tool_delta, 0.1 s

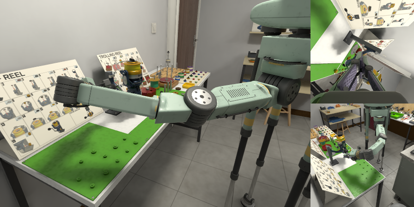R -223 261 692, 4 38 93, -40 -84 36, 0. Base. Camera 431, 0 41 91, 100 -1 0

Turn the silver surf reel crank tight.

R489506494499500500501 B500500500
